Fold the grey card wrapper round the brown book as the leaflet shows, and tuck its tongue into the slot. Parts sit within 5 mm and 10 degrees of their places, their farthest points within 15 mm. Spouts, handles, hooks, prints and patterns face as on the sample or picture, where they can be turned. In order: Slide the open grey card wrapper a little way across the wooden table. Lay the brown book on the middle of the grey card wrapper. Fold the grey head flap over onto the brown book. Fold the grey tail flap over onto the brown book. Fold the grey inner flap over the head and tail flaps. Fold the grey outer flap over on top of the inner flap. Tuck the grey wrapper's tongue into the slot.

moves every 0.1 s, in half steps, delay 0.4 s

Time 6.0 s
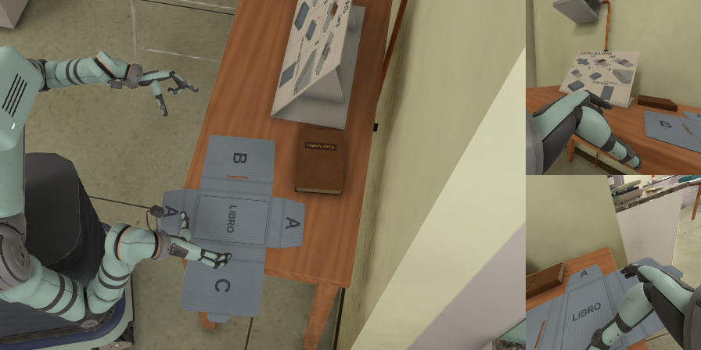C562 R467831387544554572575522437081t513470590i517609590m503610591e394865354 L447833478559555441420529447060t513511603i513412604m506464562e342857516

R521506497483476494500t500505503i500496502m500497502 L558494433523522517500
R523506497482476496500t500496498i500501501m500499502 L560494431521524517500
R526504495482474498500t500499500i500500501m500499501 L563494430519526516500
R530502494482474500500t500511505i500492504m500495502 L562494432517526516500
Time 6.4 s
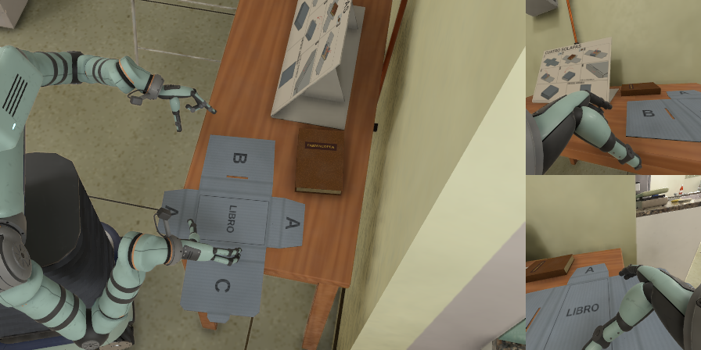C562 R471834387533563571586511451081t513477595i517603595m503607593e398862341 L458834464542573446410526465060t513511603i513412604m506464562e367851519

R532500493481476502500t500502502i500496503m500496504 L561494436515528516500
R532496493481478504500t500502502i500496503 L559496439513530515500
R532494493483478504500i500498502m500497503 L555498445513530513500
R530492494482478506500i500496502m500494503 L552498450514530511500
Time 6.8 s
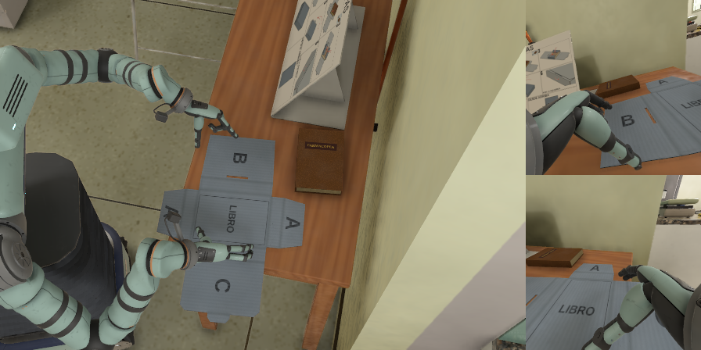C562 R477836386521572566595503468081t513476595i518603595m503605595e403858333 L471834449522585453403517485060t513511603i513412604m506464562e391842514

R528492496480478508500t500502501i500495503m500494504 L547500453514530509500
R523494499478478507500t500503501m500495503 L546504457514530509500
R518496502480480506500t500503502i500497502m500495503 L541506462514528509500
R514496503483484502500t500503501 L534506469512524509500
